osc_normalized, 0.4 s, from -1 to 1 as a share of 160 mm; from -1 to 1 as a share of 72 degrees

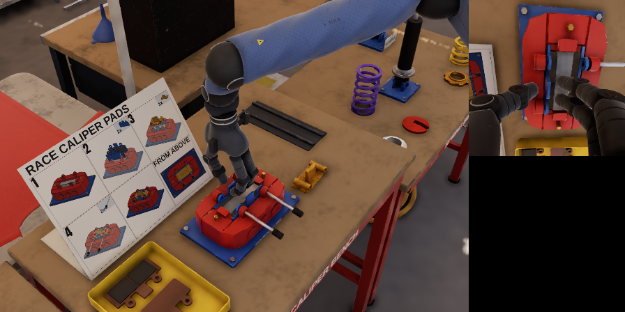R 850 74 107, -7 0 -100, -100 -6 7, 25, tips 0 -24 176, 15 23 178, -15 23 178. Base. Camera 220 689 1000, 52 -52 -68, -72 -69 -2

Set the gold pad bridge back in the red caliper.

[-0.055, -0.134, 0.183, -0.005, -0.079, 0.151, 0.36, 0.000, -0.015, 0.007, 0.000, 0.015, 0.004, 0.000, 0.015, 0.004, 0.000, 0.000, 0.000]
